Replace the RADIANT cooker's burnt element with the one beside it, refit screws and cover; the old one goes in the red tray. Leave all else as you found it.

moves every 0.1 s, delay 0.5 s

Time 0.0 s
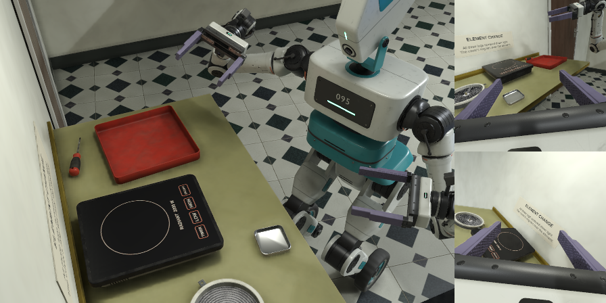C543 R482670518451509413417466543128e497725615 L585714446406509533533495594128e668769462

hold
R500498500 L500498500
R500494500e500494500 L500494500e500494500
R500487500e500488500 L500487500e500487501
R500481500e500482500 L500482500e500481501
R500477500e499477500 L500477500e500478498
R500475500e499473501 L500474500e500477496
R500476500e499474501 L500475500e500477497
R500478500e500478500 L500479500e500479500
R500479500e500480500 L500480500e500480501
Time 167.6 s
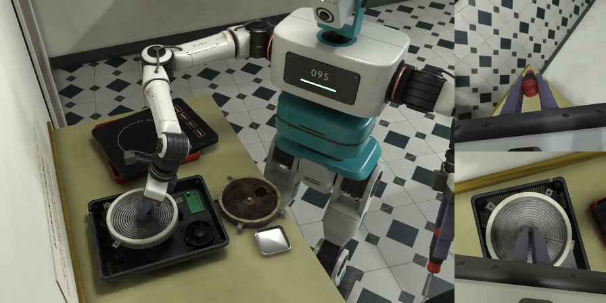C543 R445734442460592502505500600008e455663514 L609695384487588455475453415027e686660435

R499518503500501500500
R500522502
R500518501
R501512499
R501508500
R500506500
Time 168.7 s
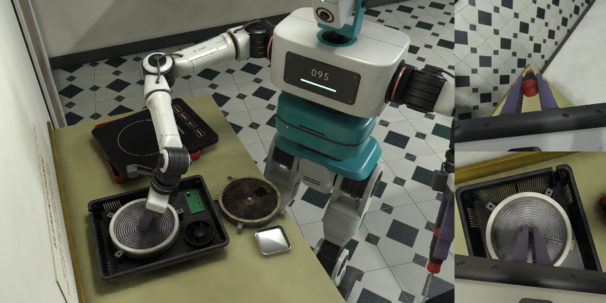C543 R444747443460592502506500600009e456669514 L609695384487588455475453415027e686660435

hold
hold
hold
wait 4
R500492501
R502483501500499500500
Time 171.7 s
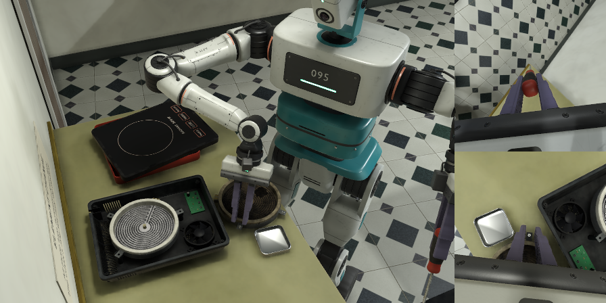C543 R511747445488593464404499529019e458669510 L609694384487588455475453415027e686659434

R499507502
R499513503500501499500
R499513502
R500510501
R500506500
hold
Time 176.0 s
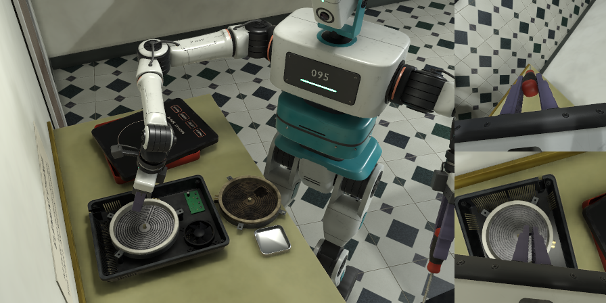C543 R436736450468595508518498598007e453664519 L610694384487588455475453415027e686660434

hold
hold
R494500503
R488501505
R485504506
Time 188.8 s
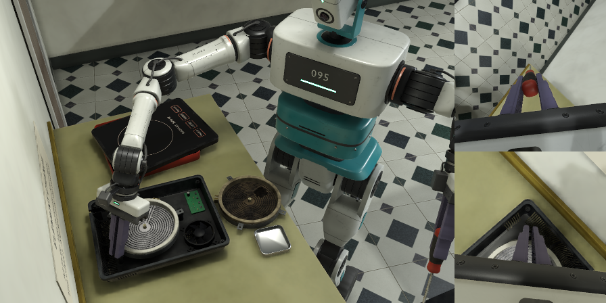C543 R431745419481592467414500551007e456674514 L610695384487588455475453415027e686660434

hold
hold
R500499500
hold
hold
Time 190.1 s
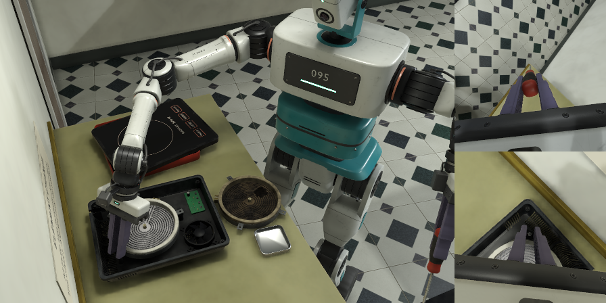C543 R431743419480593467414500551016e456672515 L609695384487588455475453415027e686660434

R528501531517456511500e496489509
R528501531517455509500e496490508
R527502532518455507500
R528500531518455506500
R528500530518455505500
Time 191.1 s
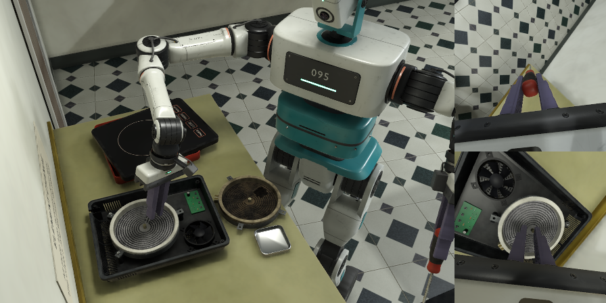C543 R457736446479597490445480419016e451661525 L610695384487588455475453415027e686660435

R528499530518454497500e502496495
R528500531518455496500e501498496
R527500531517455495500e502497495
R528500530517455493500
R528500531518455492500
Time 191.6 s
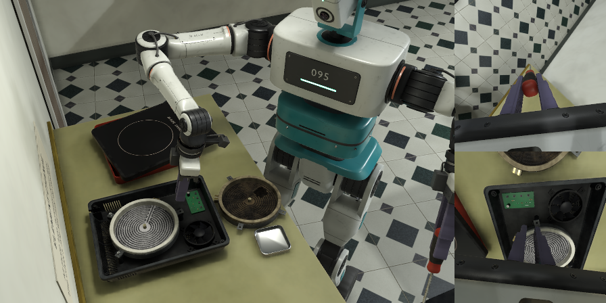C543 R472736463479598503529510405016e451658526 L610695384487588455475453415027e686660435

R528500531518456491500
R527500530518457490500
R526501528517459489500
R523504526515463489500
R517515519511473491500e503508490
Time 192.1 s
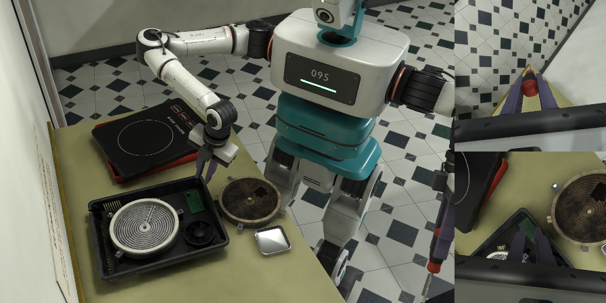C543 R488736480479596517591525468019e452657522 L610694384487588455475453415027e686660434

R510526511506484494500
R505527505503494497500
R502521502501499499500
R500511500
hold
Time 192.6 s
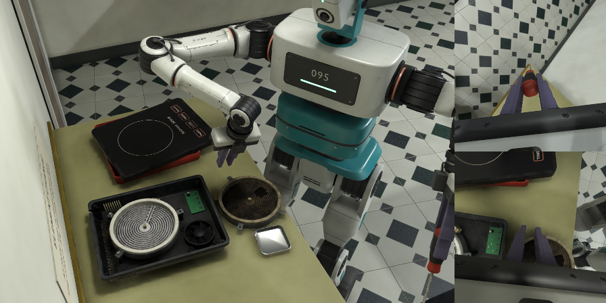C543 R502737495479593530589505546019e455660515 L610694384487588455475453415027e686659435

hold
R500500500
R500501500500500500494
R500507500
R500513500
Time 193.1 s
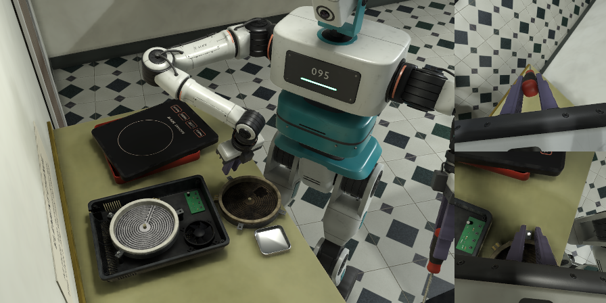C543 R504748497480593532584500554019e455665514 L610695384487588455475453415027e687659435

R500514500
R500510500
R500505500
hold
hold
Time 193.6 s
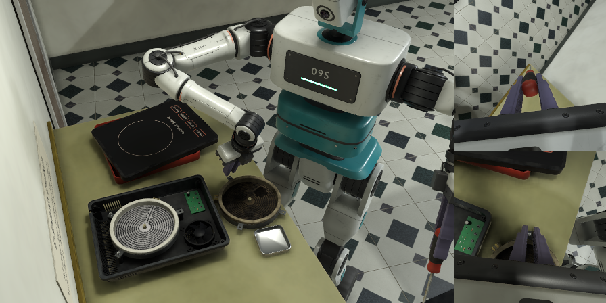C543 R504751497480593532584500554013e456667514 L610695384487588455475453415027e687659435

R500500500499500500495
hold
R500500500500500500495
hold
hold
R500500500500500500497
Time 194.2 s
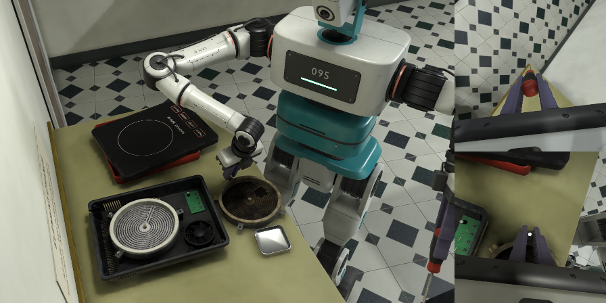C543 R504753497480593532584500554013e456669513 L610695384487588455475453415027e687659435

hold
hold
hold
hold
R500495500
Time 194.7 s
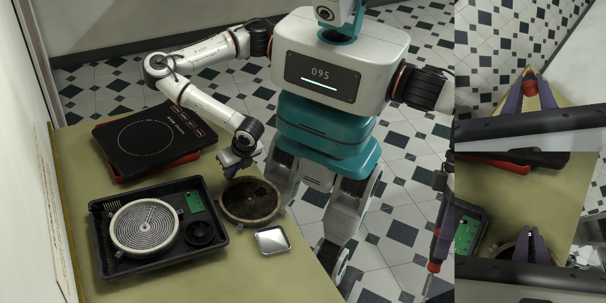C543 R504753497480593531584500554008e456669513 L610695384487588455475453415027e687659435

R500490500
R500482500
R499474499
R495466494499506500500
R489464488497514500500
R479477477495525500500
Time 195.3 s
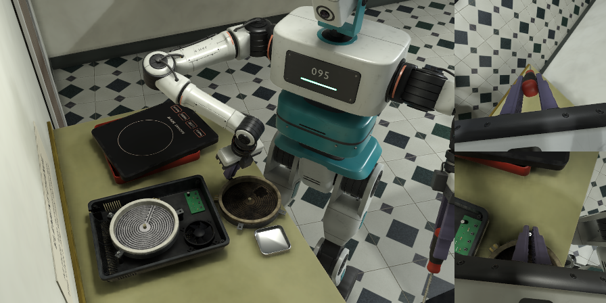C543 R504751497480593531584500554007e456667514 L610695384487588455475453415027e687659435

R471493467494535499500
R467500462494540498500e494498518
R466501461496541499500
R466500461498542499500
R466500461499542498500
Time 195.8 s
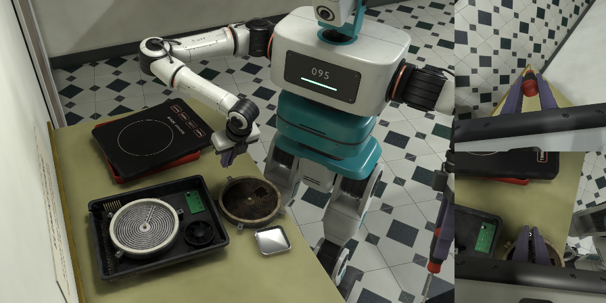C543 R499736492486594530594502535007e452659521 L610694384487588455475453415027e687659435

R466501461501541497500
R467501461503540497500
R470503465505537497500
R475506470505531497500
R485511481503519499500
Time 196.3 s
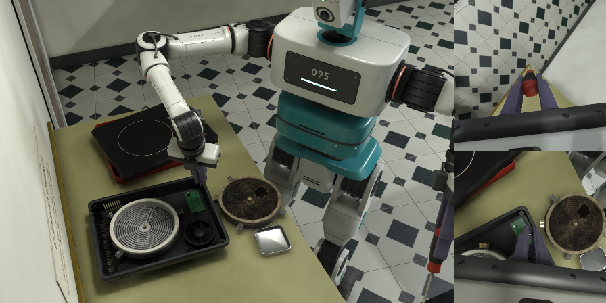C543 R480735471513596525591499458007e451660525 L610694384487588455475453415027e687659435

R494515493501507500500
R499511499
hold
R501501500
hold
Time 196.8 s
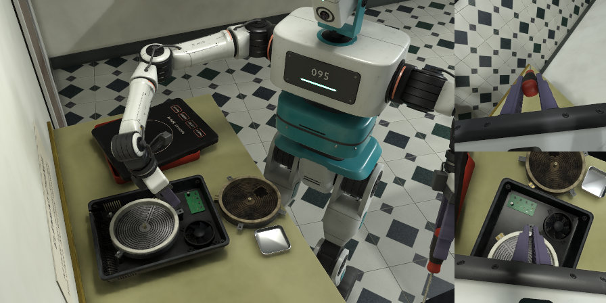C543 R465738454533593519550500413007e455665515 L609695384487588455475453415027e687659435

R500500500
hold
R503500502
R509501505
R512502507e496497508
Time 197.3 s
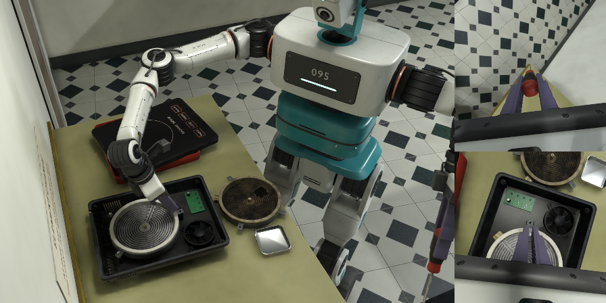C543 R465741454533593518549500413007e455666515 L610695384487588455475453415027e687659435

R512505508e496497508
R510507507
R506508504
R502506501
R500503500
hold
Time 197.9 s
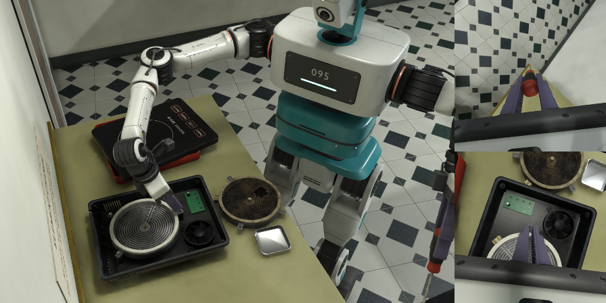C543 R469741456532593518549500413007e454665518 L610694384487588455475453415027e686660435

hold
hold
R500501501
R500503501
R500504500
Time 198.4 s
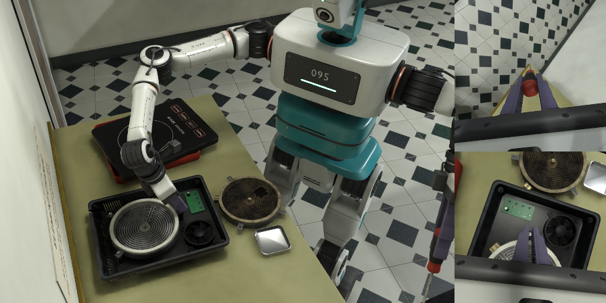C543 R471744457532593518549500413007e453666518 L610694384487588455475453415027e686660434

R500503500
hold
hold
R500500500500500500509
hold
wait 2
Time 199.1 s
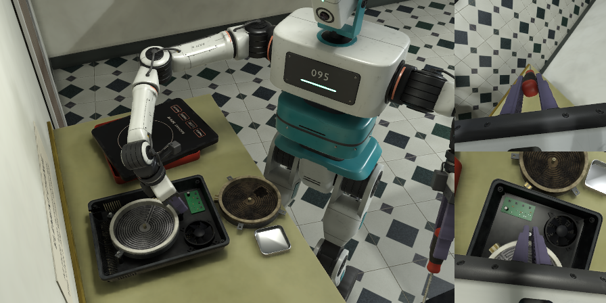C543 R471745457532593518549500413007e453667518 L610695384487588455475453415027e686660435

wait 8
R500492500 L499500501
R502484499 L498501501501500500500
R512476496500502500500 L498501501502500500500
R524473493500504499503 L498501502503499499500
R537481488500507499500 L496502503503499499500
R547492485500508499505 L494503503504499499500
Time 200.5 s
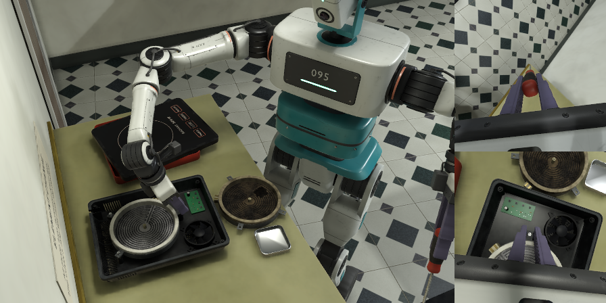C543 R471745457532593518549500413016e453666519 L610695384487588455475453415027e686660434

R551497483500508498500 L493504503505499499500
R551498483500509498500 L493504504506499499500
R551498483500509498500 L492504506507499499500
R551497483500509498503 L491504506508498499500
R550497483500509498500 L490505506508498498500
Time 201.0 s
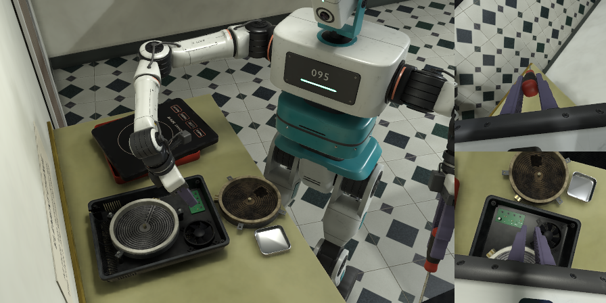C543 R484734453534593515542500409020e454663516 L608695385488590459475457413027e684658432

R550498483500509498500 L489505506508498498500
R550498483500509498500 L490505506508498499500
R551498483500508497504 L490505506508498499500
R551497483500508497500e520491478 L490505506508499498500e493497493
R550497483500509498500 L490504506508499498500e486492491
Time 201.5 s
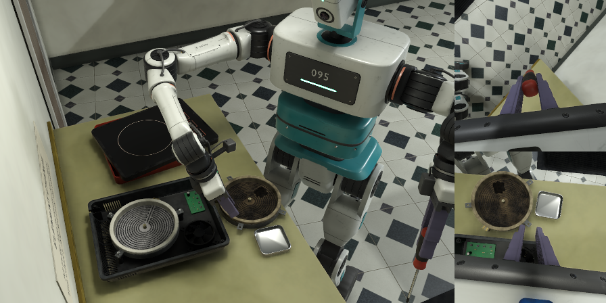C543 R512733443539592510526499404024e460663506 L603698388492595471477470407027e678653426

R550497483500509498500 L491503505507498498500
R550497483499509497503 L492503505506498498500
R550497483500509497500 L494504504505499499500
R550497483500508497500 L494503503504499499500
R549497484500508497500 L496502502503499500500
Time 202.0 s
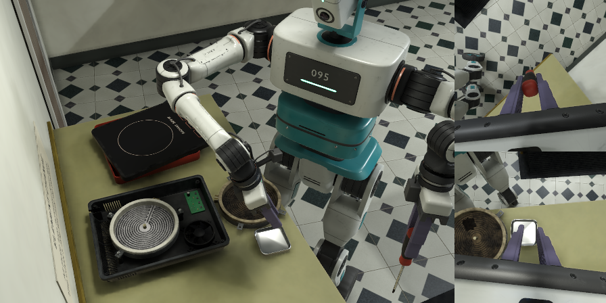C543 R540732434543590504510499401028e471661492 L598701391496599487479486403027e670650420

R545497486500508497503 L497501502503500500500
R534498489500506498500 L498500502502500500500
R522499493500503499500 L498500501501500499500
R510499496500502499500 L498500501
hold
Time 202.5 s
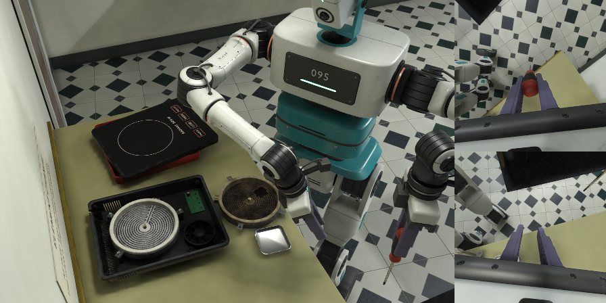C543 R567730424548588497494500400031e487661481 L594703393499600497481497402027e665648417

L500500500
hold
hold
B500500495
B500500487
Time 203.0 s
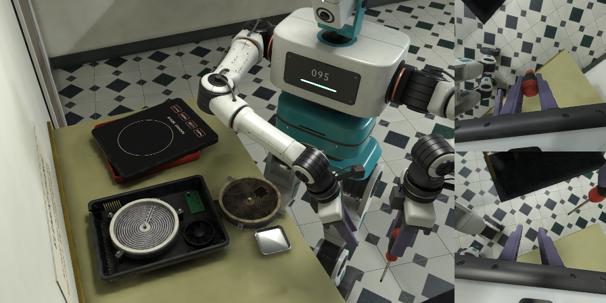C543 R581729420549587494486501401034e495662477 L593703394500600500481500402027e664648417

B500500478
B500500470
B500500462
R499500500 L499499500 B500500454
B500500447
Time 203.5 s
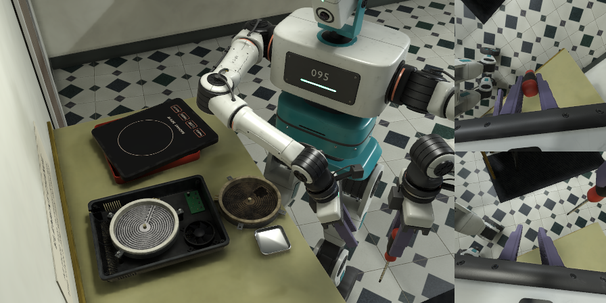C543 R579729420549587493484501401034e494662479 L591703394500600500480500402027e662648415

B500500440
L499500500 B500500435
B500500430
B500500426
B500500423
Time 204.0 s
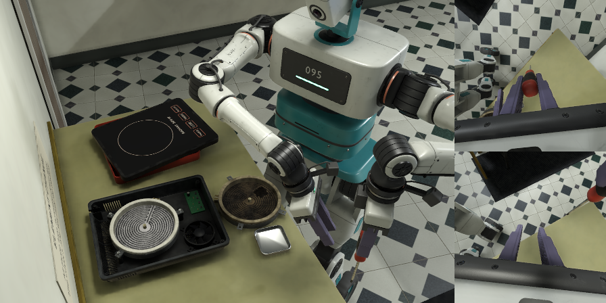C543 R562729421548587485469501405034e488662493 L570703394500600500465500406027e643648404

B500500421
B500500420
B500500419
B500500420
R500500501 B500500423
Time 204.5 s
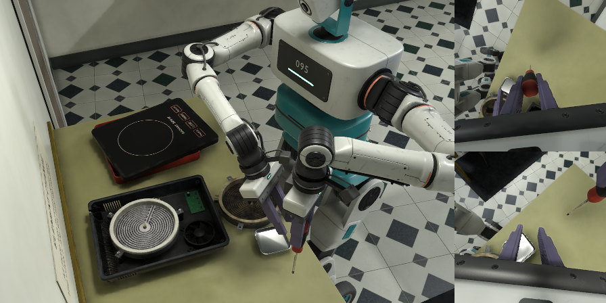C543 R534729431542587473445501417034e482662520 L534703402500600500441500419027e608648392

B500500426
R500500500 B500500429
B500500434
B500500440
B500500446
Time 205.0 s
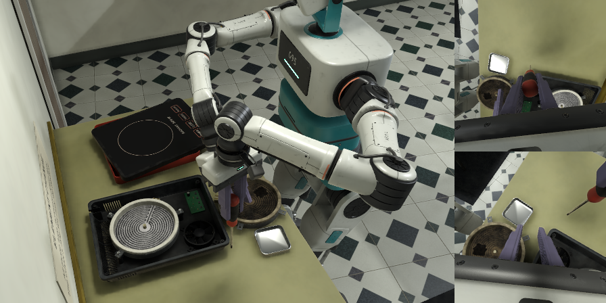C543 R508729450532587461422501437034e485662551 L499703423500600500419500441027e566648391

B500500453
B500500460
R500500499 B500500468
L501500499 B500500477
R501500499 B500500486
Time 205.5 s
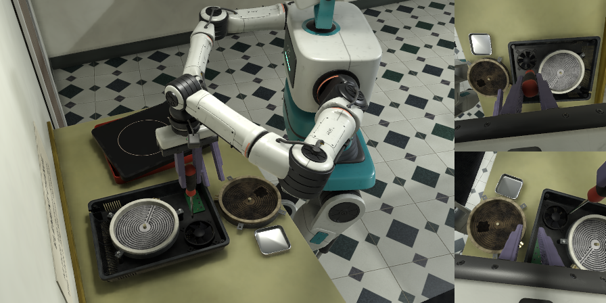C543 R491729470522587455409501458034e494662574 L476703446500600500407500463027e533648399

L501499499
hold
hold
L500500500
hold
